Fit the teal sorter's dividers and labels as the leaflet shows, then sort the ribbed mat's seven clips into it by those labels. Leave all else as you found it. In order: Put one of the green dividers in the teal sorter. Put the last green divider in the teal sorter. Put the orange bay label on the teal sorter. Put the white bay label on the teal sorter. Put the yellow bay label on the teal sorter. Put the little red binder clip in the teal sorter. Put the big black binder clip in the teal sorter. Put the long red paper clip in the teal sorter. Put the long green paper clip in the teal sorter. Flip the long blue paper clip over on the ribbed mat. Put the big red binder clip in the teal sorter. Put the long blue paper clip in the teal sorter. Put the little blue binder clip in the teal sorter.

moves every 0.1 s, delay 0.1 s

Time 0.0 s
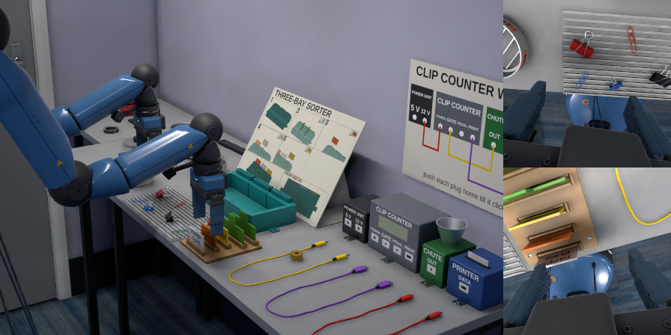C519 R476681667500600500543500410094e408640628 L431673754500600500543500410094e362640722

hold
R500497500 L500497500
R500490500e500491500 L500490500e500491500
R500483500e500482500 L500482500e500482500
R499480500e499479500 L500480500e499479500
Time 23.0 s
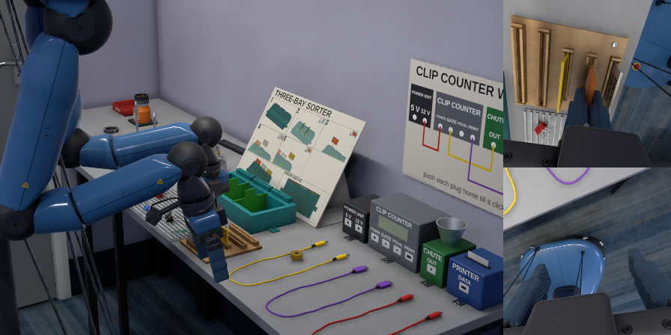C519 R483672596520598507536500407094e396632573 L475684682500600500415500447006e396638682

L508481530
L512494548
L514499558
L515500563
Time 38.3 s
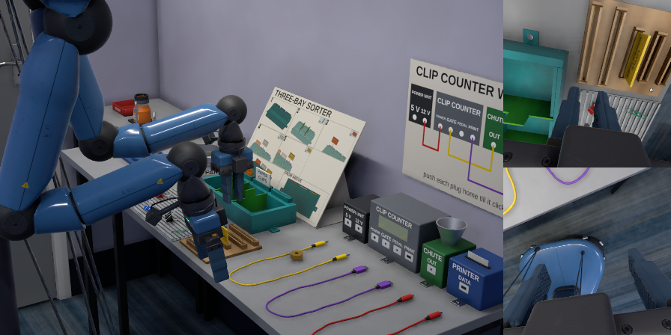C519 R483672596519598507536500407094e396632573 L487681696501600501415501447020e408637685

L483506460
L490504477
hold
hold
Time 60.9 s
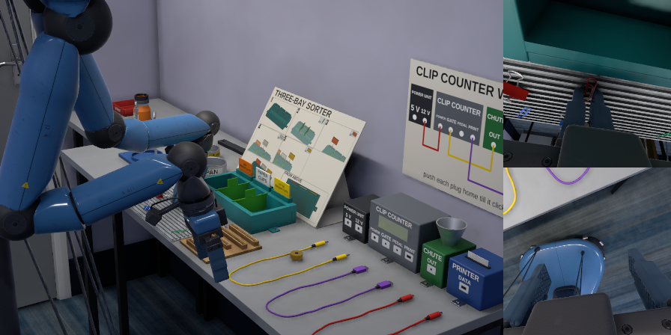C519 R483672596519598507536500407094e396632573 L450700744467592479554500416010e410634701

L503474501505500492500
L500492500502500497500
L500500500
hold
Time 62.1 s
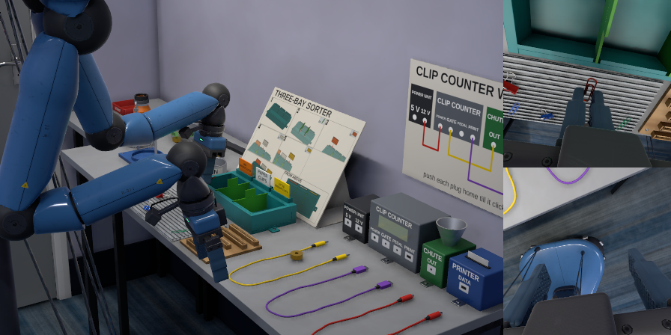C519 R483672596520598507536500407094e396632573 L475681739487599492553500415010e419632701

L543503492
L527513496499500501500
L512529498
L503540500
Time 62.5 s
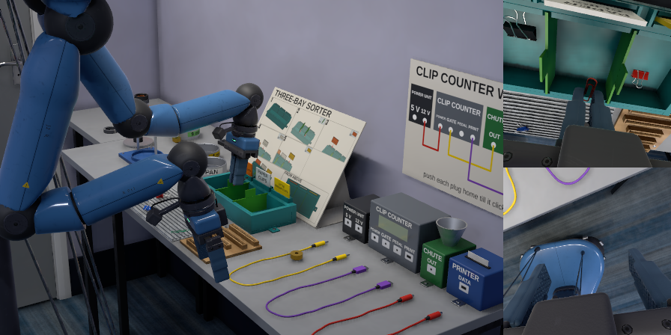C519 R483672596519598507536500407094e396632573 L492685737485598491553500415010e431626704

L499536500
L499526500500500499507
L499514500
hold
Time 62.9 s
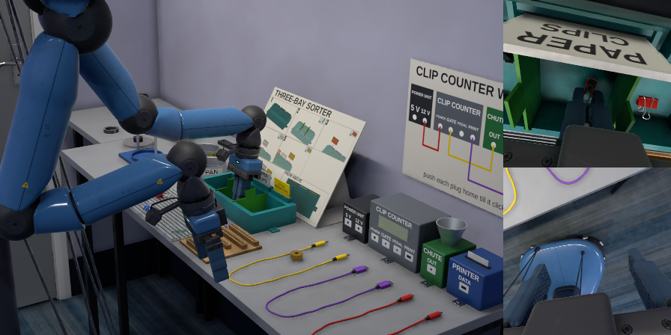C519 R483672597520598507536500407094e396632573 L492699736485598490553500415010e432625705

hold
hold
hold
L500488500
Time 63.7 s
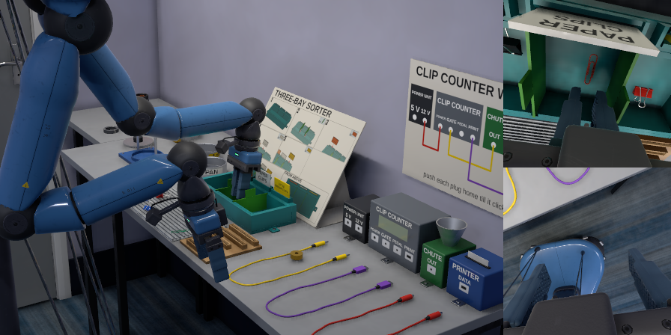C519 R483672596519598507536500407094e396632573 L492687736486599491553500415017e430626704

L487482488499500502529
L475495477
L464505468499500502500
L459512463499500502500
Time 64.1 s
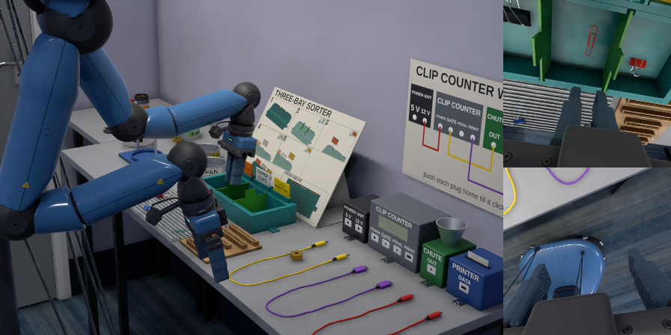C519 R483672597519598507536500407094e396632573 L484681729484598490553500415017e420632697

L458515461499500502500
L458516461498500503500
L460516462
L466514468498499502500
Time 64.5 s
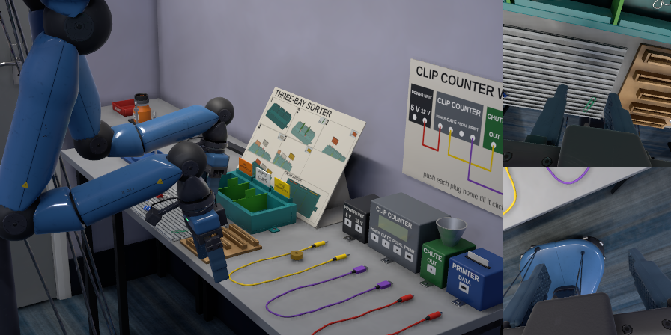C519 R483672596520598507536500407094e396632573 L466688712481598488553500415046e401638686

L473510475
L485505486
hold
hold
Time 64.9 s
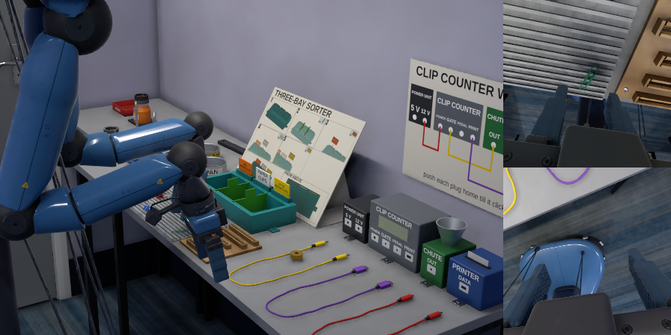C519 R483672596520598507536500407094e396632573 L456691703480597487554500416046e393638683

hold
hold
L496510498497500505476
L493520496495500508500
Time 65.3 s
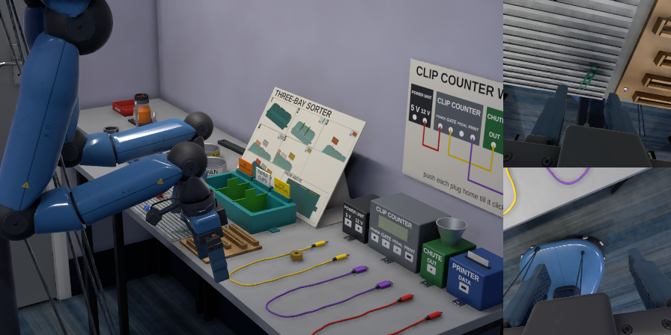C519 R483672596520598507536500407094e396632573 L456692703479597486554500416046e394638684

L495520496496500506500
L498515498498500503500
L499509499
L499504500
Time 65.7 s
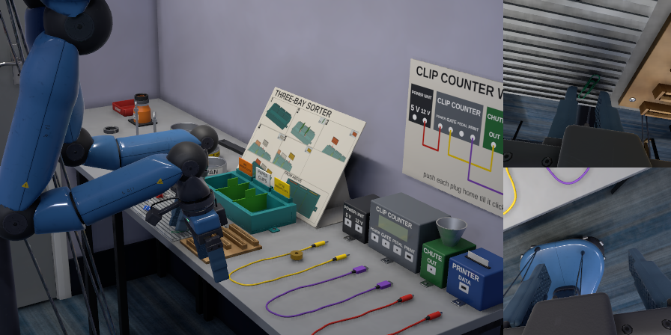C519 R483672597519598507536500407094e396632573 L454700701471594481554500416022e397638684

hold
L500500500
hold
hold
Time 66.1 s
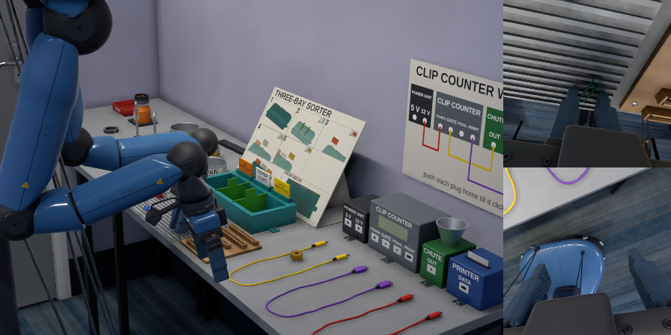C519 R483672596520598507536500407094e396632573 L454701701471594481554500416022e396638684

L500500500500500500488
hold
hold
hold
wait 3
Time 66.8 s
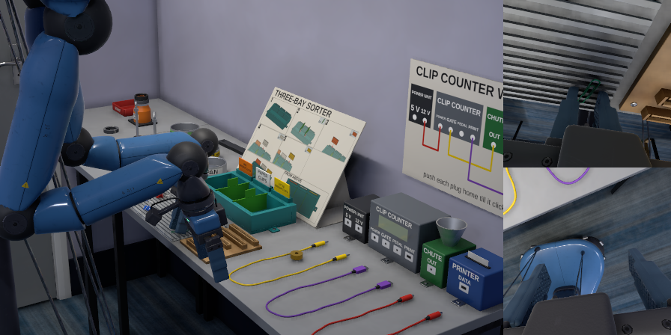C519 R483672596520598507536500407094e396632573 L454701701471594481554500416022e396638684

hold
hold
hold
L503481502504500494500
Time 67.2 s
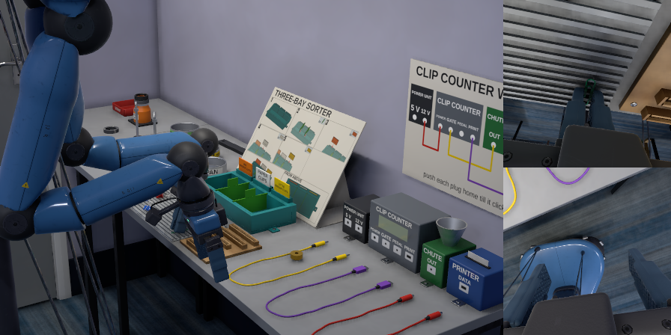C519 R483672596520598507536500407094e396632573 L454701701471594481554500416010e396638684

L506465503508500488500
L503475502506500491500
L500491500
hold
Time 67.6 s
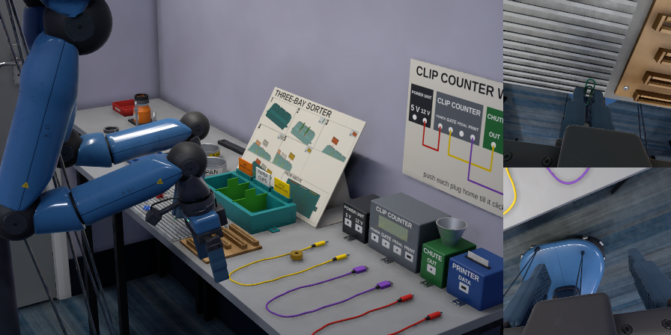C519 R482672596520598507536500407094e396632573 L455691702482598489554500416010e391638682

hold
hold
hold
L511495514500500499500
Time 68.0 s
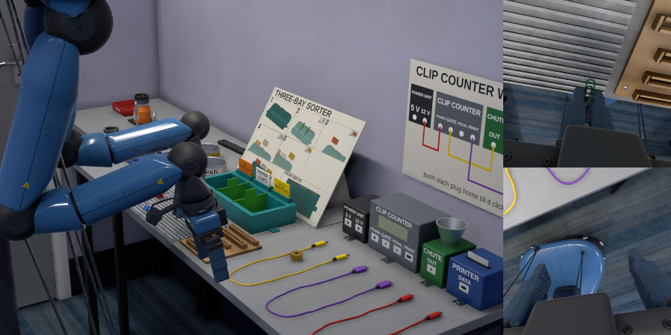C519 R483672597519598507536500407094e396632573 L456691702482598489554500416010e391638682

L524489529501501498500
L532486538502501498500
L537485543502500497500
L539484545502500497500
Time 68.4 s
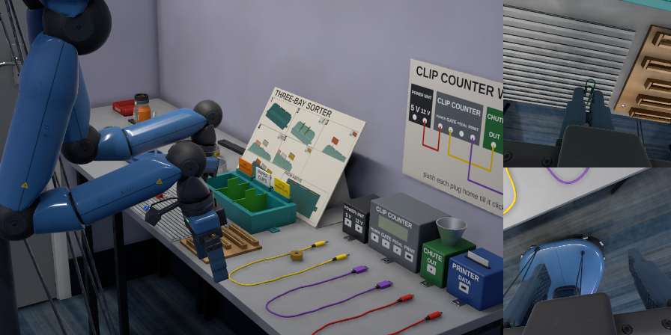C519 R483672596520598507536500407094e396632573 L469685718486599491553500415010e405637689

L538485545502500498500
L537489544501500499500
L534493541499501501500
L526502531
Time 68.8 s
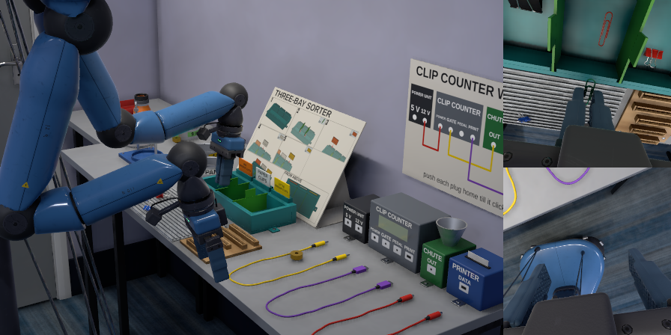C519 R483672596520598507536500407094e396632573 L485681738486599491553500415010e425629702

L517513519500500501500
L507529508
L501540502
L499538499
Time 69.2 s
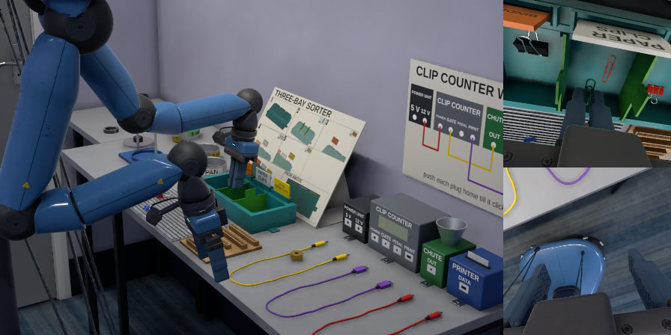C519 R483672597520598507536500407094e396632573 L490692743484598490553500415010e431625707

L500527499500500499507
L500513499
L500504500
hold
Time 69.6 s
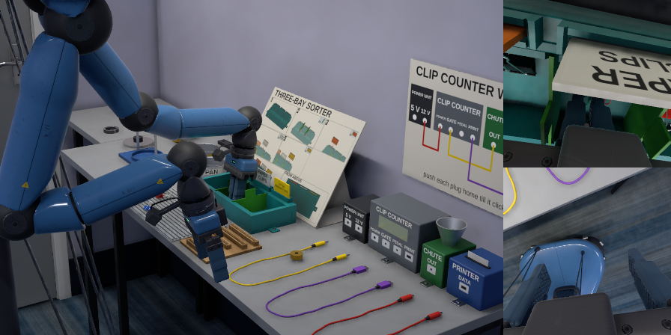C519 R483672597520598507536500407094e396632573 L490700743485598490553500415017e432624708

hold
hold
L500487500
L500474500
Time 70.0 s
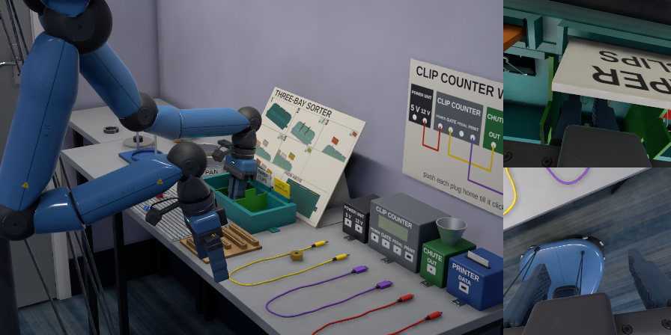C519 R483672596520598507536500407094e396632573 L490698743485598490553500415017e431625707

L500465500
L498462500
L490469500500500501500
L480481502499500502529
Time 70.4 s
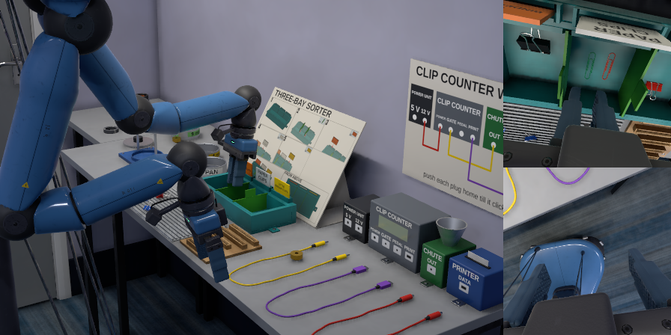C519 R483672596519598507536500407094e396632573 L488683743485599491553500415017e429626706

L463494505
L448503507499499502500
L441508508498499503500
L439510509498500503500
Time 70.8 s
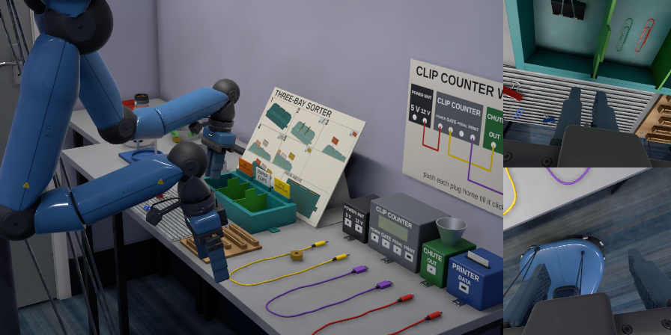C519 R483672597519598507536500407094e396632573 L468682746483598489553499415031e416632703

L439512509499500503500
L440513508499500503500
L440513509499500503500
L442512509499500503500
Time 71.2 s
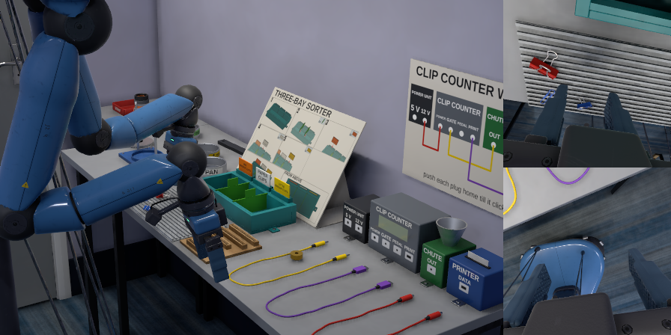C519 R483672596519598507536500407094e396632573 L441688750480597487553499415046e402637696

L449511508499500503500
L460509506499500503500
L478505504
L493501502
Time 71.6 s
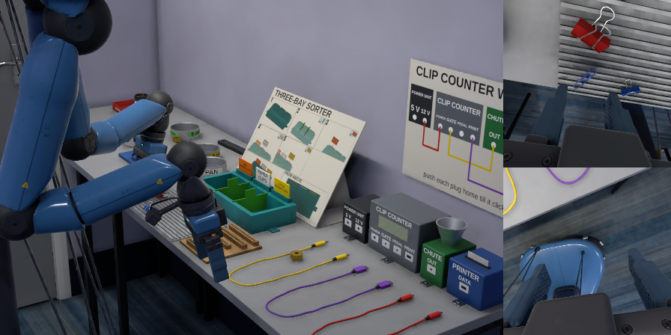C519 R482672596520598507536500407094e396632573 L424692752477596485554500416046e396638693

L499500500
hold
L500502500500500501482
L499510498497500505500
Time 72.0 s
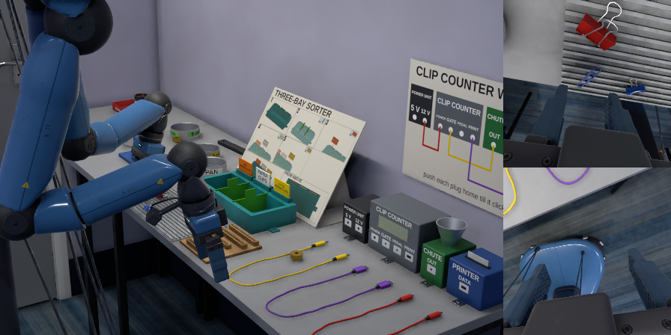C519 R483672596519598507536500407094e396632573 L423692752476596485553500416046e396638693

L498518496494500509500
L498519497495500508500
L498515499497500504500
L499509499
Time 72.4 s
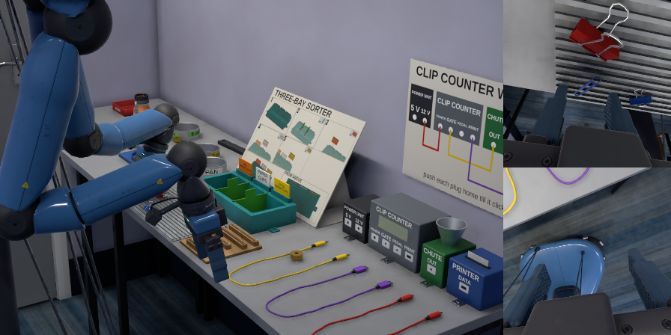C519 R483672597519598507536500407094e396632573 L422700751466591478553500416035e400637697

L500504499500500500500
hold
L500500500
hold
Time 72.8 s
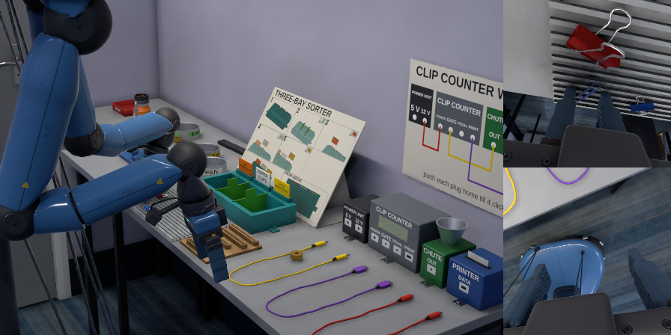C519 R483672596520598507536500407094e396632573 L422701751466591478553500416028e400637697

hold
L500500500500500500482
hold
hold
hold
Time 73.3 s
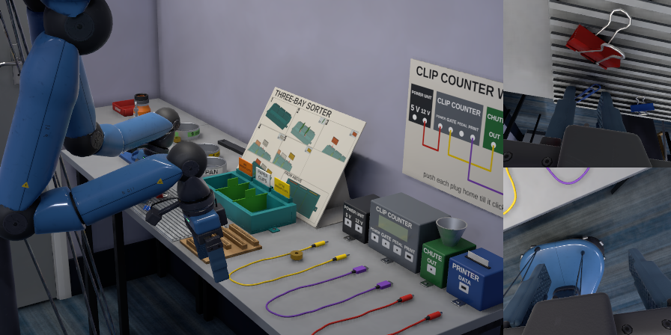C519 R483672596520598507536500407094e396632573 L422701751466591478553500416028e400637697

hold
hold
hold
hold
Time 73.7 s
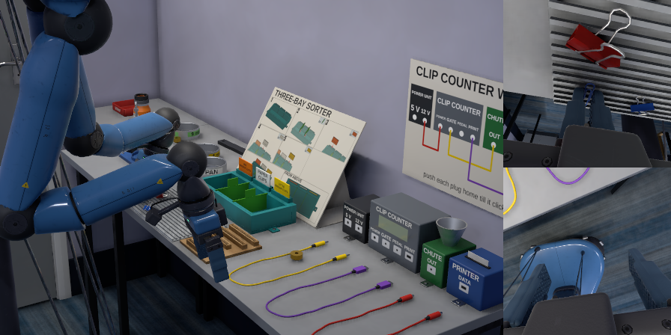C519 R483672596520598507536500407094e396632573 L422701751466591478553500415010e400637697

hold
hold
L503481502504500494500
L505465504508500488500
L503474502506500491500
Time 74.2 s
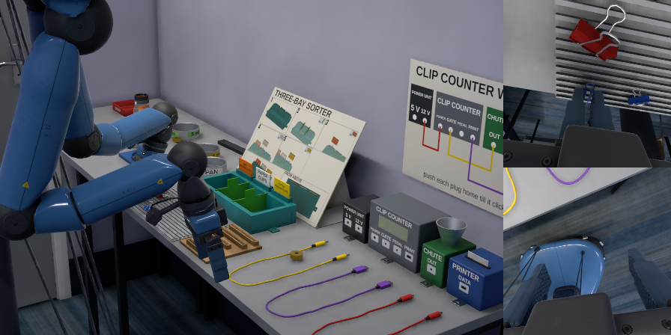C519 R483672597519598507536500407094e396632573 L424693752474595484553500416010e397638693

L501491500
L500499500
hold
hold
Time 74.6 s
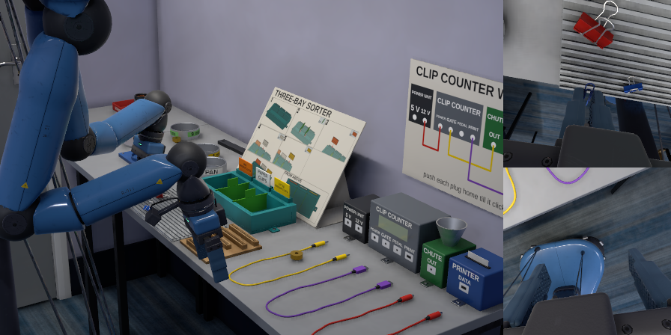C519 R483672596520598507536500407094e396632573 L424691752477596485553500415010e396638692

hold
L519495497501500499500
L539491493502500497500
L551489491502500496500
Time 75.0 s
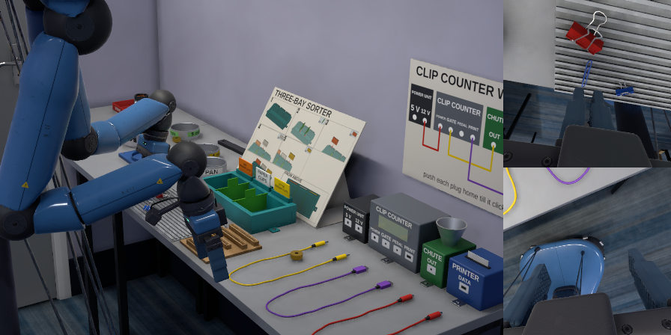C519 R482672596520598507536500407094e396632573 L432689751479597487553500415010e398637694

L558488490502500496500
L561487489502501495500
L561487489503501495500
L561488489502500496500
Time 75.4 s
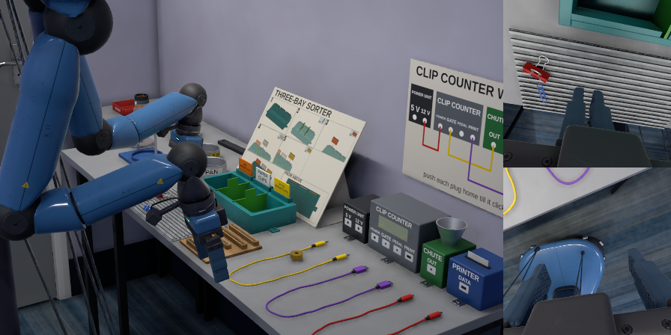C519 R483672597520598507536500407094e396632573 L459684746484598491552501415010e408635698

L561489489501500497500
L561492490
L558497491499500500500
L543505494499499501500
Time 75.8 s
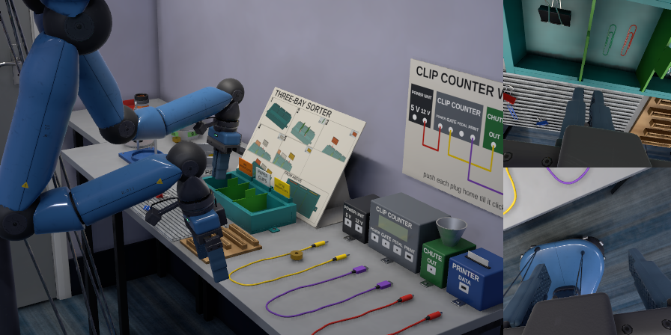C519 R483672596520598507536500407094e396632573 L485681741486599492552500415010e426628704

L527514496
L512528498499500500500
L503538499
L500535500
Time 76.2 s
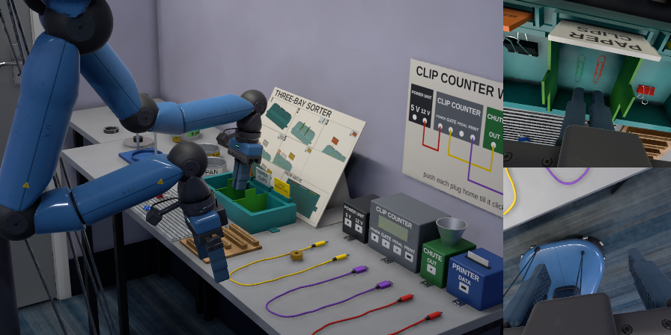C519 R483672596520598507536500407094e396632573 L492692740484598490553500415010e433624706

L500525500500500499507
L500513500
hold
hold
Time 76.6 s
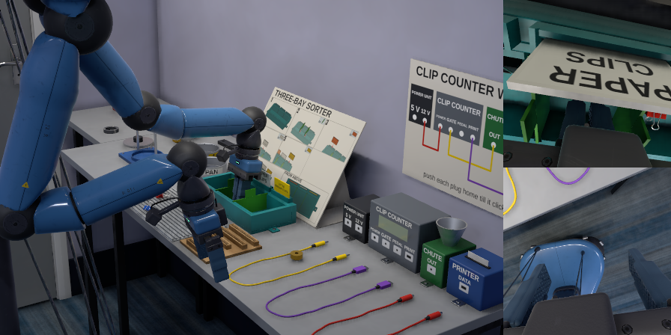C519 R483672597519598507536500407094e396632573 L492699740485598490553500415012e434623707

hold
hold
hold
hold
L500488500
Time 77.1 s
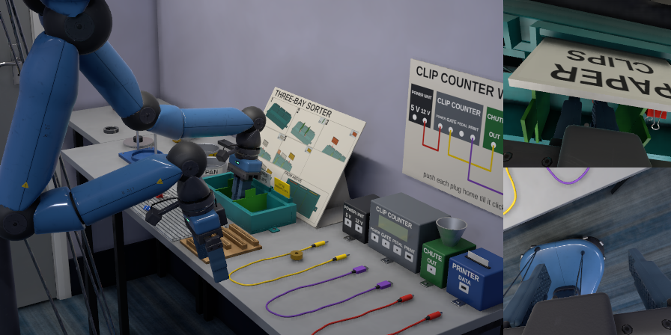C519 R483672596520598507536500407094e396632573 L492699740485598490553500415017e434623707

L500475500
L499467500
L498464500500500500500
L493469503501500499500
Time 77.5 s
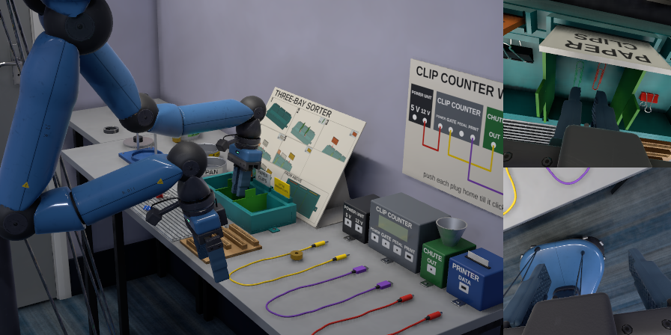C519 R483672596520598507536500407094e396632573 L492688740485598491553500415017e431625706

L483479505502500498540
L467489510502500496540
L454496514503500495540
L447500515504500494540
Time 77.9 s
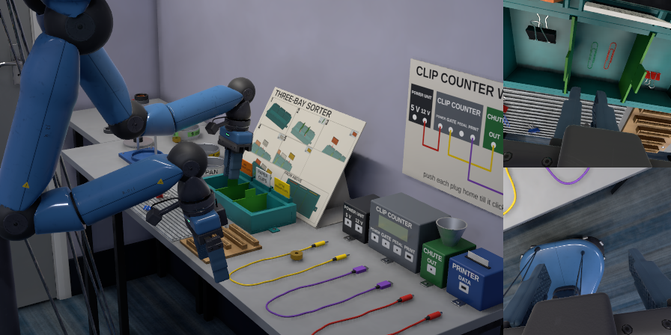C519 R483672596519598507536500407094e396632573 L482679744491599494553500415017e419631702

L446500516504500494540
L453500514503500496535
L464500510502500497500
L481500506
